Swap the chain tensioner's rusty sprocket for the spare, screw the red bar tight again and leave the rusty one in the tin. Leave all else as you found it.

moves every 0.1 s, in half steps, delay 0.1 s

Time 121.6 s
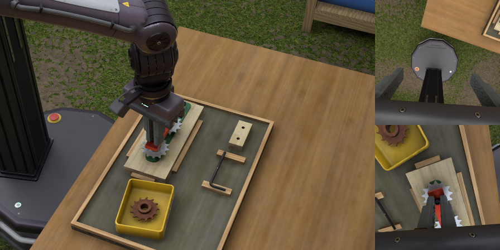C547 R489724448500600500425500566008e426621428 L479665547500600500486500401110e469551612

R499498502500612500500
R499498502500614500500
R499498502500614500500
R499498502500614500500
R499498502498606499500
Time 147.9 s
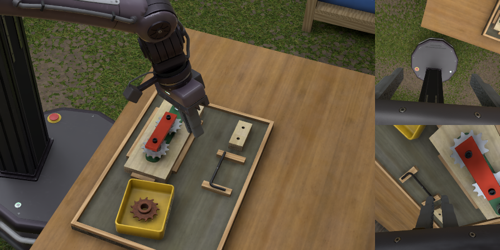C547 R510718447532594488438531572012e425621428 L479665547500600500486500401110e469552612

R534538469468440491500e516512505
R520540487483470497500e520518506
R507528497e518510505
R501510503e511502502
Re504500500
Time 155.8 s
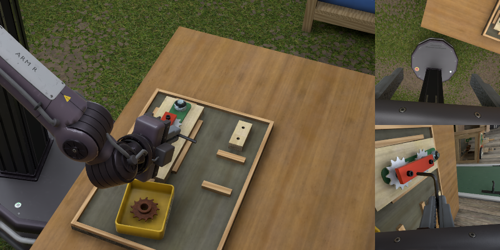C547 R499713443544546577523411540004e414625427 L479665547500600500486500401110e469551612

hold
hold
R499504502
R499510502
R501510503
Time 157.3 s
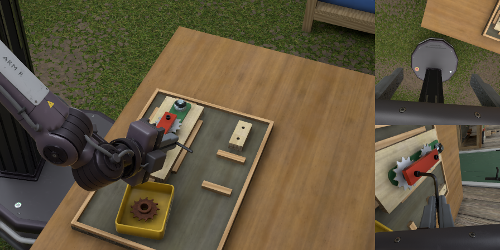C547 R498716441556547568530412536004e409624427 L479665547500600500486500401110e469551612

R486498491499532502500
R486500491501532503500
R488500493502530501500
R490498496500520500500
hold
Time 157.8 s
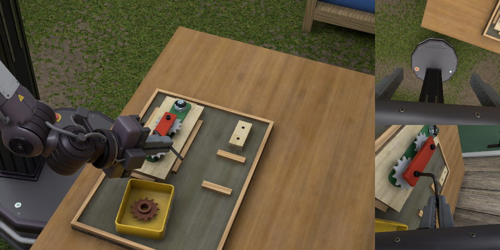C547 R496716439575546548539411525004e405618427 L479665547500600500486500401110e469551612

hold
R501500503501486503500
R503498507499476502500
R501494506500484500500
R501490503500494500500
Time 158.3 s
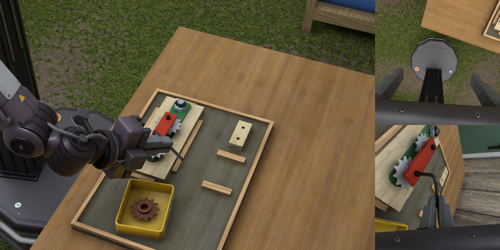C547 R496716439571547552538412528004e405619427 L479665547500600500486500401110e469551612

R499484502
R499476502497498498500
R506470502476492492500
R518462502455482486500
R526472504435470483500
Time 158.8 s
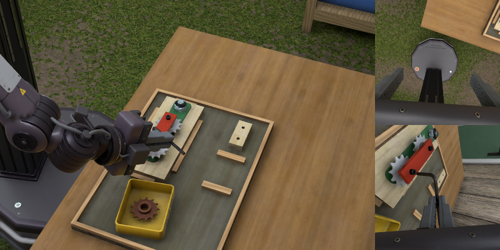C547 R497712439570549552534413536004e404615427 L479665547500600500486500401110e469551612

R532486506420462480500
R534494502415456482500
R532500501415452484500
R531508503418448488500
R531516503419446494500
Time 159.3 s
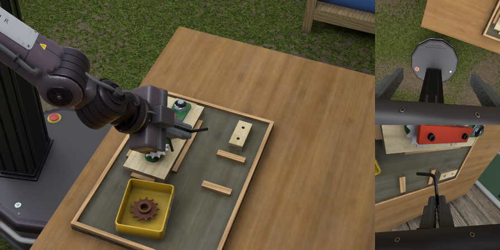C547 R506708439564570533497460592004e403610427 L479665547500600500486500401110e469551612

R532524501419444497500
R532530501422442500500
R531538500423438506500
R531544500425438510500e552564507
R529556502433442512500e561562512
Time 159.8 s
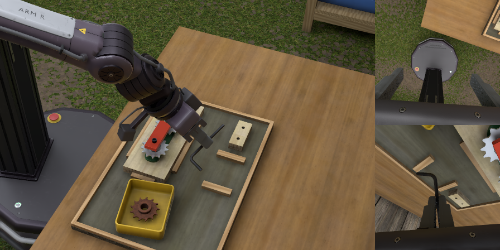C547 R515716439553584506445529578004e411624427 L479665547500600500486500401110e469551612

R525564502444448514500
R513558501466470509500
R502540501
R494520501497498501500
R496502502500500500500
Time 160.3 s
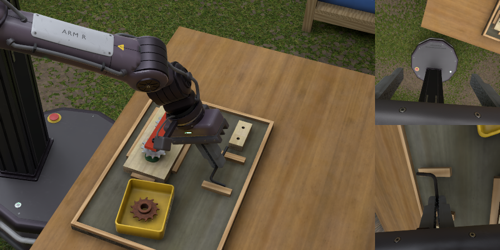C547 R521732439546588489420547537004e422636430 L479665547500600500486500401110e469551612

hold
R499498502
hold
R499504502
R499508502
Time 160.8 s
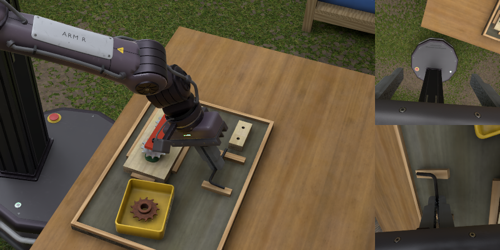C547 R521733439546588489420547537004e422637430 L479665547500600500486500401110e469551612

R497506501
R499504502500500500510
R498500503500500500508
R498498503
hold
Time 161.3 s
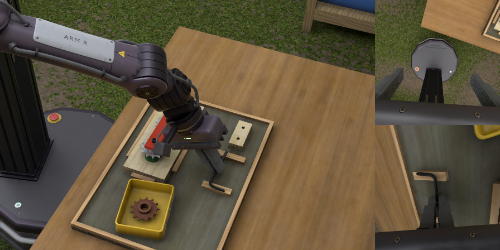C547 R521734439546588489419546537005e423638431 L479665547500600500486500401110e469551612

hold
hold
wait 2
R490480505
R480462506
R472446506
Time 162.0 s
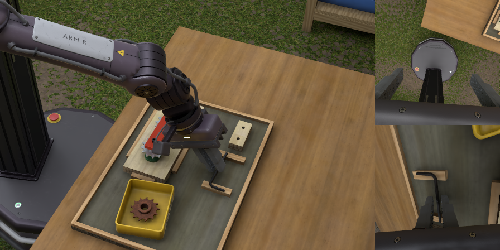C547 R520733439546588489419546537012e422637430 L479665547500600500486500401110e469551612

R468432510501500503540
R468416510503500511540
R471408508504500519540
R475406506506500525540
R480410506506500528540
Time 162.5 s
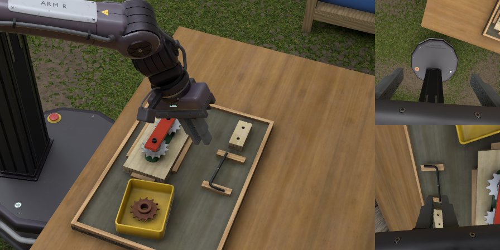C547 R512713441539591491416540538012e416626428 L479665547500600500486500401110e469551612

R484430507505500522540
R490456505503500514540
R493478503503500507540
R498492503501500503540
hold
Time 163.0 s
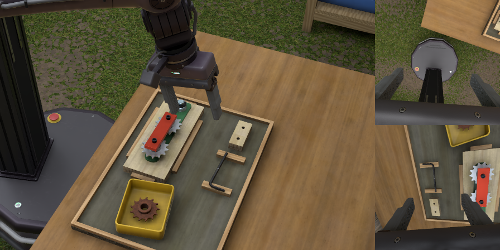C547 R509698441524597494411524539084e421626428 L479665547500600500486500401110e469551612

hold
hold
hold
hold
hold
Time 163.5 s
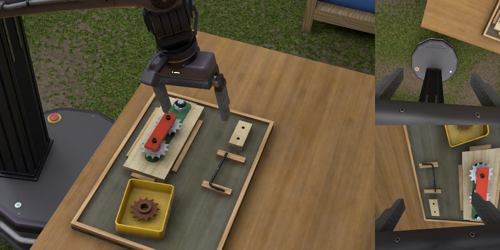C547 R509698442523597494411524539109e421626428 L479665547500600500486500401110e469551612

hold
hold
hold
hold
hold
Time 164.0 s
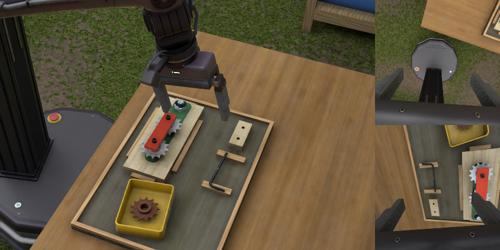C547 R509698442524597494411524539109e421626428 L479665547500600500486500401110e469551612

done
